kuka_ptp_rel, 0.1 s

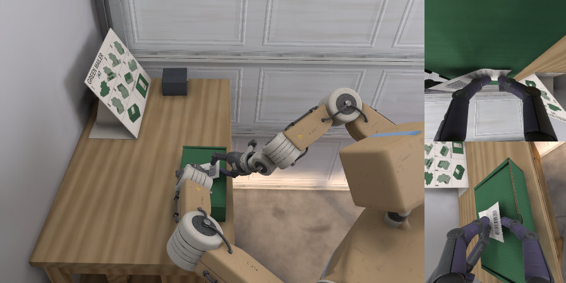R joints 125 -9 -114 86 -68 -18 -12, 559 -33 934, 76 -2 -65, -62 -30 -72, 19, tips 0 -19 146, 0 17 147. L joints 114 13 -120 75 -23 5 29, 618 24 911, 52 -54 -66, 72 70 0, 11, tips 0 13 145, 0 -15 147. Torso joints 365. Base. Camera 3 631 1825, 49 -56 -67, -75 -66 1

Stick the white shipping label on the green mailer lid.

R: PTP_REL {A1 0.30, A2 0.62, A3 0.26, A4 1.51, A5 -0.47, A6 -0.26, A7 0.82}
R: GRIP(19.2)
L: GRIP(14.7)
